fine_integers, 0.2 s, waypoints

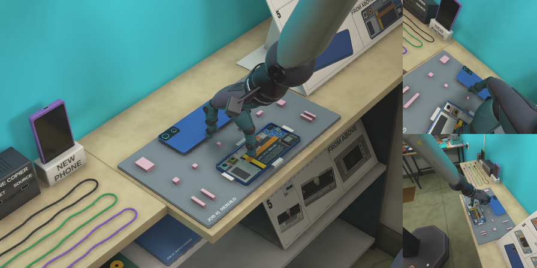R 611 -50 46, 0 0 -100, 99 12 0, 79, tips 15 2 125, 23 95 127, 6 98 125, -10 40 65, -21 39 58. Camera -85 541 834, 61 -46 -64, -64 -76 -6
61121,-5001,4592,-20771,-23527,-12,7948,1492,172,12505,2313,9484,12741,594,9756,12532,-1015,4007,6500,-2119,3925,5847

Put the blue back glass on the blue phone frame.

66982,-5727,4707,-20868,-23431,1,7569,1496,405,12492,2353,9423,12611,597,9453,12571,-1015,4108,6300,-2119,3925,5647
